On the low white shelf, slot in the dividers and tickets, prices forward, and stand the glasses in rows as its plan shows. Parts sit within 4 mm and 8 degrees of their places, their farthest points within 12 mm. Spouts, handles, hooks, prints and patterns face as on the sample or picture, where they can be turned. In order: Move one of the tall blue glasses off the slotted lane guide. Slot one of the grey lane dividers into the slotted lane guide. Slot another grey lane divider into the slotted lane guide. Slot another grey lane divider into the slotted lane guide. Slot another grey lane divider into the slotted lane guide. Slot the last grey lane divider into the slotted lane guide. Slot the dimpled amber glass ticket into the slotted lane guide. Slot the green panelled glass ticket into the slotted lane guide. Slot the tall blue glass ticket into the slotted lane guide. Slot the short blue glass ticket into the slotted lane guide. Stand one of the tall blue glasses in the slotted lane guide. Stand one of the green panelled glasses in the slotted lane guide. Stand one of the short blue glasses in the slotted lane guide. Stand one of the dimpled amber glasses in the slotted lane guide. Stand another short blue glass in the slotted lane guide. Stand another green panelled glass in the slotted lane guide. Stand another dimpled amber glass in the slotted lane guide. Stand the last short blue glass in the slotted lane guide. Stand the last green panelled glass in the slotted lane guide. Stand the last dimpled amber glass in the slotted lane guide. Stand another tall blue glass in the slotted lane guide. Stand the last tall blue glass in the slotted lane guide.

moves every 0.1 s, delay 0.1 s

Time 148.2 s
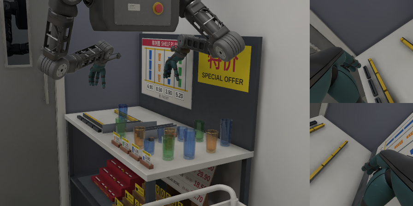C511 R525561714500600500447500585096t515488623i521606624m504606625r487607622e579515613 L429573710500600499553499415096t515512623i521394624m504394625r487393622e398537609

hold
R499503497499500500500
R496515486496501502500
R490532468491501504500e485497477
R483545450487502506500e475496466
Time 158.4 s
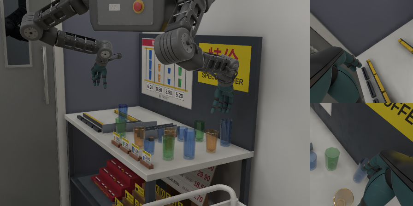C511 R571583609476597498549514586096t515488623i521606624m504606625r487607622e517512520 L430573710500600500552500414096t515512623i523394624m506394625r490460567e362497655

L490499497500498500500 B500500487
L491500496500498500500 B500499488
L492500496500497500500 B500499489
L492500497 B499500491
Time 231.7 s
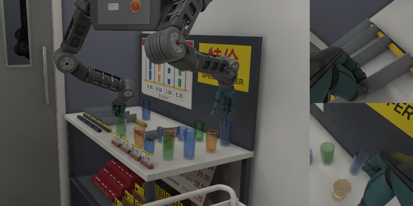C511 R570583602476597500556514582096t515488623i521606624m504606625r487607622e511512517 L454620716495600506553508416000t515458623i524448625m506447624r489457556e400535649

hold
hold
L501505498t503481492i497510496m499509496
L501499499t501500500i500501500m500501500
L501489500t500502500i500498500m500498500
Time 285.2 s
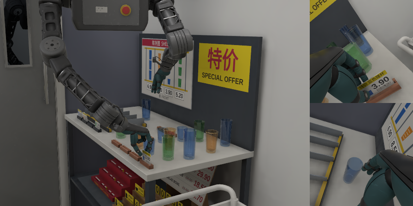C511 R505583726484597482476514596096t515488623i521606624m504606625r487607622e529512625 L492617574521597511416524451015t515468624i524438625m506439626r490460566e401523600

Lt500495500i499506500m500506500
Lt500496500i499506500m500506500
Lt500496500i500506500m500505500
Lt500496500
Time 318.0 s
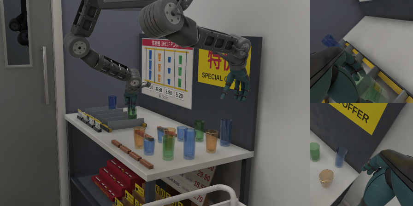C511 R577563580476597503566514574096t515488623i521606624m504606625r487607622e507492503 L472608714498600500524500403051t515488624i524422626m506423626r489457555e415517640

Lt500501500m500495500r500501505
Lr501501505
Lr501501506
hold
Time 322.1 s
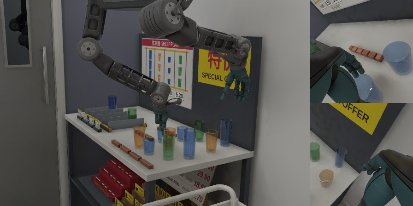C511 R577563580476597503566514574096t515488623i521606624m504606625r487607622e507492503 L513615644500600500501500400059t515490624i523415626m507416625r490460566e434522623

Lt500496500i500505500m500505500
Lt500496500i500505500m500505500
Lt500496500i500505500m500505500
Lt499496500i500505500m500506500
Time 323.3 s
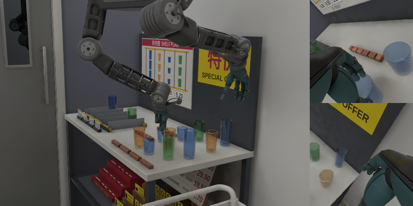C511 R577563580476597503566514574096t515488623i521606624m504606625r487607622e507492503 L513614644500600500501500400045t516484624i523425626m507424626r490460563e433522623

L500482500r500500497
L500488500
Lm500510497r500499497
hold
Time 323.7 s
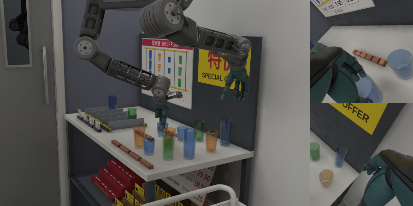C511 R577563580476597503566514574096t515488623i521606624m504606625r487607622e507492503 L513608643500600499501499400044t516484624i523425626m506424625r490460559e430521622

hold
L497490504r500499499
L494480511
L486475525500501500500e476495514
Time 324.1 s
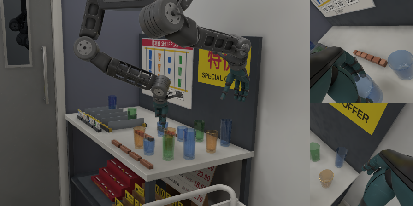C511 R577563580476597503566514574096t515488623i521606624m504606625r487607622e507492503 L513607644500600500501500400044t516484624i523425626m506425625r490459557e429520622

L479476536r500499499e471493521
L473478546e468491525
L472482548500501500500e469489525
L472487550e471488527
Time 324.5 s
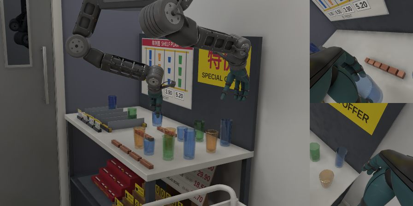C511 R577563580476597503566514574096t515488623i521606624m504606625r487607622e507492503 L505597657500600499500499400044t516484624i523425626m506425625r490458556e419518629

L471489551e473486528
L471490552500501500500e475485528
L471491551e476483528
L471492551e478482529
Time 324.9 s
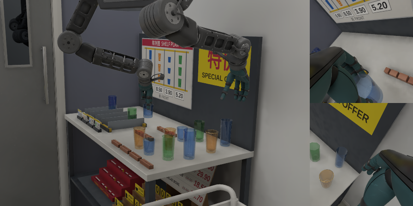C511 R577563580476597503566514574096t515488623i521606624m504606625r487607622e507492503 L494592677500600499498499400044t516484624i523425626m506425625r490457556e407512640

L470492551501501500500
L470492552
L470492551500501500500
L471493551e485477529
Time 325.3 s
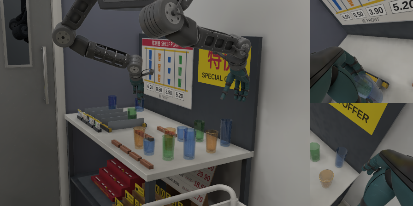C511 R577563580476597503566514574096t515488623i521606624m504606625r487607622e507492503 L482589697501600500497500400044t516484624i523425626m506425625r490457556e399505651

L471494551500501500500
L472498551
L473505547
L477518541
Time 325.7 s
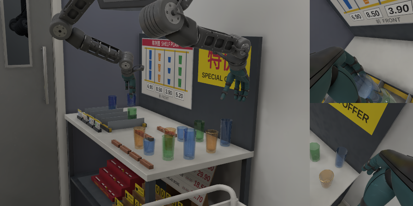C511 R577563580476597503566514574096t515488623i521606624m504606625r487607622e507492503 L470587717501600499496499400044t516484624i523425626m506425625r490457556e394496662

L480530533500501500500
L487542523
L491549515e524523499
L496546507
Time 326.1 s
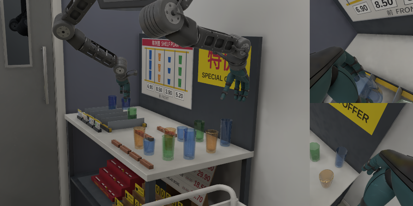C511 R577563580476597503566514574096t515488623i521606624m504606625r487607622e507492503 L462598732501600499495499400044t516484624i523425626m506425625r490457556e397498665

L498535503
L500519500
hold
L500500500
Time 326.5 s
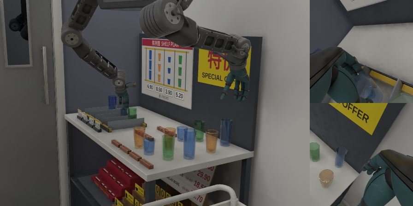C511 R577563580476597503566514574096t515488623i521606624m504606625r487607622e507492503 L461612733501600499495499400044t516484624i523425626m506425625r490457556e405506664

hold
hold
L500502500
L500505500
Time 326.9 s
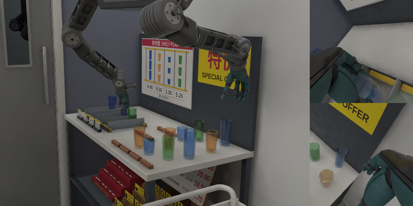C511 R577563580476597503566514574096t515488623i521606624m504606625r487607622e507492503 L461612733501600499495499400044t516484624i523425626m506425625r490457556e406506664

L500507500
L500507500t500486498i499506499m500507498
Lt500495500i500502500m500503500
Lt500501500i500499500m500499500
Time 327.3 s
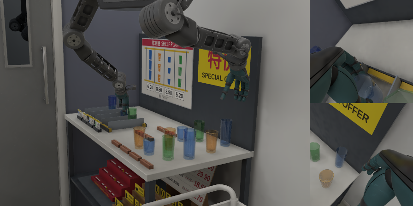C511 R577563580476597503566514574096t515488623i521606624m504606625r487607622e507492503 L460615734501600499495500400045t515484624i523425626m506424625r490457556e407507663

Lt500503500i500497500m500497500
Lt500505500i500495500m500495500
Lt500508500i500490500m500491500r500502504
Lt500504500i500493500m500494500r500501505
Lr500500507
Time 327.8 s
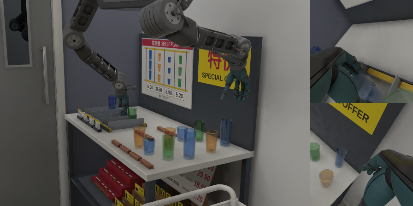C511 R577563580476597503566514574096t515488623i521606624m504606625r487607622e507492503 L460615733501600499495499400056t515490625i524419626m506419626r490458557e407507663

Lr500501506
Lt500499500r500501505
Lm500498500
hold
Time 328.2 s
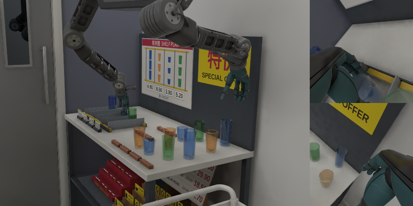C511 R577563580476597503566514574096t515488623i521606624m504606625r487607622e507492503 L461615733501600499495500400061t515492624i524415626m506416625r490460565e407507663

hold
L500488500
L501475497t500504500i500496500m501494500
L502467489
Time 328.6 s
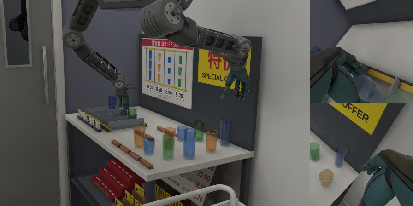C511 R577563580476597503566514574096t515488623i521606624m504606625r487607622e507492503 L461612733501600500495500400061t515491624i524415626m506415625r490460566e407507663

L505468477499501500500m500498500e475481498
L508472463499502500500e477483493
L510477453500502500500e480487486
L512484445500503500500
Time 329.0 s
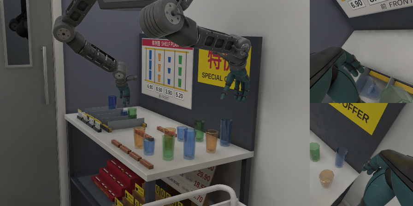C511 R577563580476597503566514574096t515488623i521606624m504606625r487607622e507492503 L463600723501600499493499400068t515495625i524411626m506411625r490460566e397500662

L513490442500503500500
L513494442500503500500
L513497441500503500500e495503474
L513498442500503500500e497503475
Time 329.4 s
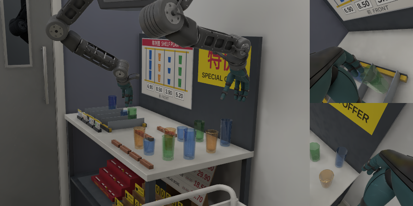C511 R577563580476597503566514574096t515488623i521606624m504606625r487607622e507492503 L468596700501600499490499401068t515495625i524411626m506411625r490460566e392498652

L513499443500503500500e499504474
L513500442500503500500
L513500442500504500500
L512500442
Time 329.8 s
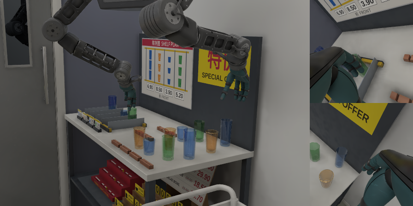C511 R577563580476597503566514574096t515488623i521606624m504606625r487607622e507492503 L473595677500600500485500401068t515495625i524411626m506411625r490460566e392500641

L512500442499503500500e505504472
L513500441499503500500e506504473
L513500442500504500500e508504473
L513502442500503500500e510504471
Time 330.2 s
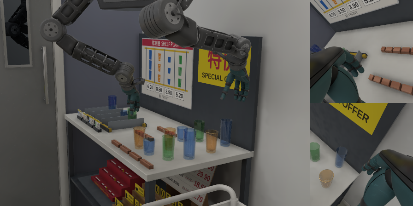C511 R577563580476597503566514574096t515488623i521606624m504606625r487607622e507492503 L479595653500600499481499402068t515495625i524411626m506411625r490460566e394501630

L513503442500503500500e511504472
L513505443500503500500
L511507446500503500500
L509510458500502500500
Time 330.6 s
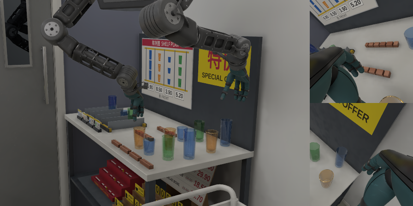C511 R577563580476597503566514574096t515488623i521606624m504606625r487607622e507492503 L484597631500600500477500403068t515495625i524411626m506411625r490460566e398503618

L506511472500502500500
L503508487
hold
hold
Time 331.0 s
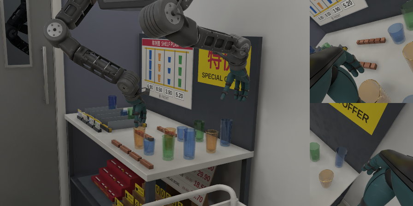C511 R577563580476597503566514574096t515488623i521606624m504606625r487607622e507492503 L486600620500600500475500403068t515495625i524411626m506411625r490460566e403505612

hold
L500509500499500501500
L500519500
L501523500
L500521500
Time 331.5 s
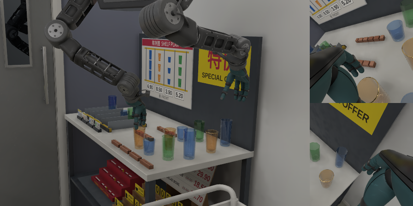C511 R577563580476597503566514574096t515488623i521606624m504606625r487607622e507492503 L486603620500600499475499403068t515495625i524411626m506411625r490460566e404506612

L500513500
hold
hold
Lt500495500i500504500m500505500
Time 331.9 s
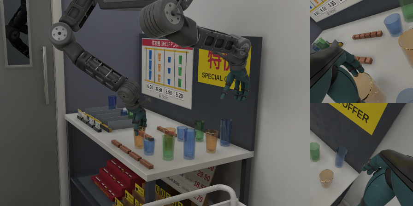C511 R577563580476597503566514574096t515488623i521606624m504606625r487607622e507492503 L486609620500600499475499403068t515495625i524411626m506411625r490460566e407508612

hold
Lt500495500m500505500
Lt500496500i500504500m500505500
Lt500496500i500504500m500505500
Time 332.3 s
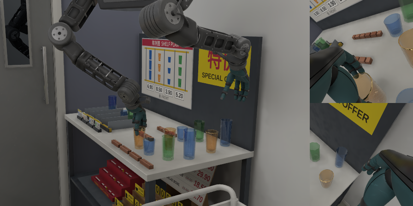C511 R577563580476597503566514574096t515488623i521606624m504606625r487607622e507492503 L486609620500600499475499403059t515490625i524415626m506417626r490460566e407508612

Lt500496500i500504500m500505500
Lt500496500i500504500m500505500
Lt500496500i500505500m500505500
Lt499501500i500505500m500502500
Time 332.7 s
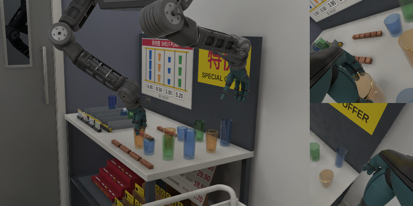C511 R577563580476597503566514574096t515488623i521606624m504606625r487607622e507492503 L486609620500600499475499403049t516486625i524421626m506423626r490460566e407508612

Li500506500m500500499
Li500506500
Lt500499500i500501500m500501500
Lt501491499i500502499m500504499r500500499
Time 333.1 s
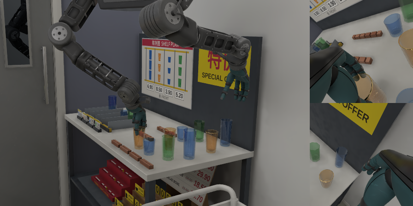C511 R577563580476597503566514574096t515488623i521606624m504606625r487607622e507492503 L486609620500600499475499403048t515488625i524426626m506423625r490460566e407508612

Lt502484498i499505499m500507499r500500497
L500499500t502481497i499509498m500509498
L500493500r500500497
L500485500t501482497i499510498m500510498r500500497
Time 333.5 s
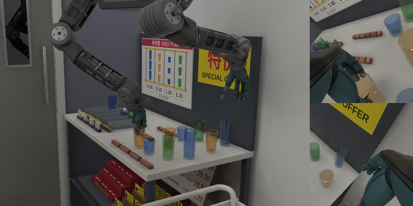C511 R577563580476597503566514574096t515488623i521606624m504606625r487607622e507492503 L486609620500600499475499403045t516485624i524426625m506425625r490460563e407508612

L499481500
L500482500r500500497
L500489500
Lr500499497
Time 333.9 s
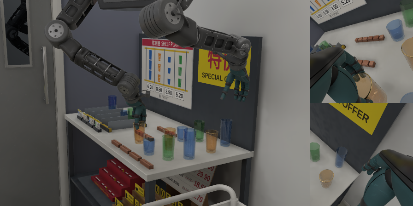C511 R577563580476597503566514574096t515488623i521606624m504606625r487607622e507492503 L486602620499600499475499403045t516485624i524426625m506425625r490459560e404506612

hold
hold
L497492507t500482497r500499499
L492484515e486493511
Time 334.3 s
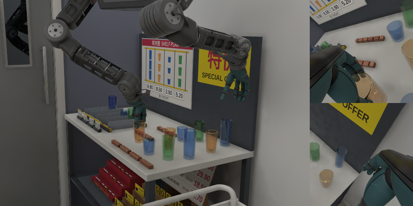C511 R577563580476597503566514574096t515488623i521606624m504606625r487607622e507492503 L486602620499600499475499403045t516485624i524426625m506425625r490458557e404505612

L483481530e478489520
L477483541r500499499e474486527
L475486550e474485532
L475489553e477484534
